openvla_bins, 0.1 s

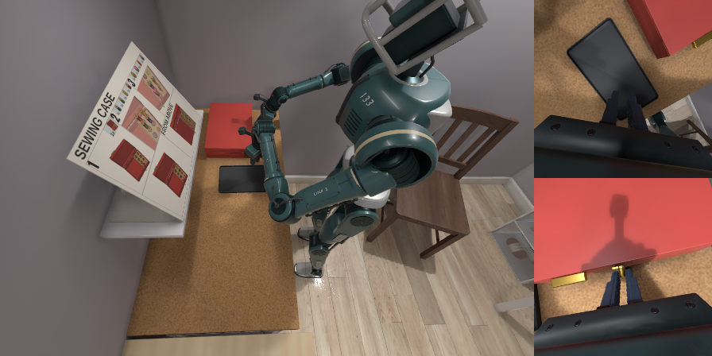R -52 -276 1276, -54 49 68, -4 -82 57, 11. L -51 -73 1045, -20 47 86, 68 -56 47, 16. Base. Camera 949, 7 -58 -81

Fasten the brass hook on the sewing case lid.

128 128 128 128 128 128 55 128 128 128 128 128 128 37 128 128 128
